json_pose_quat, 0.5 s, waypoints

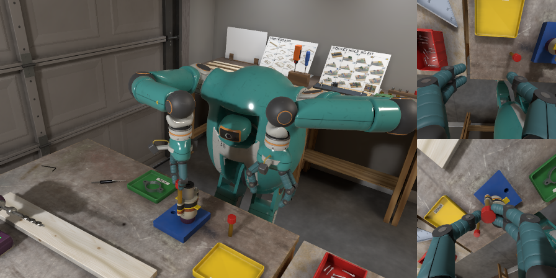R 495 29 186, 0 0 -100, -64 -76 0, 13, tips 0 -15 143, 12 15 145, -12 16 145. L 412 261 202, 0 0 -100, -1 -100 0, 68, tips 0 44 145, 12 -42 146, -12 -42 146. Base. Camera 1101 511 721, -75 -48 -45, -56 83 4
{"right": {"position": [0.495, 0.029, 0.186], "rotation": [0.000, -0.939, 0.343, -0.001], "gripper": 0.013, "thumb": [0.000, -0.015, 0.143], "index": [0.012, 0.015, 0.145], "middle": [-0.012, 0.016, 0.145]}, "left": {"position": [0.412, 0.261, 0.202], "rotation": [0.001, 1.000, -0.004, 0.000], "gripper": 0.068, "thumb": [0.000, 0.044, 0.145], "index": [0.012, -0.042, 0.146], "middle": [-0.012, -0.042, 0.146]}, "base": [0.000, 0.000, 0.000]}

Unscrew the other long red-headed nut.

{"right": {"position": [0.495, 0.030, 0.188], "rotation": [0.003, -0.847, 0.532, 0.000], "gripper": 0.021, "thumb": [0.000, -0.019, 0.144], "index": [0.012, 0.019, 0.146], "middle": [-0.012, 0.019, 0.146]}, "left": {"gripper": 0.069, "thumb": [0.000, 0.043, 0.145]}}
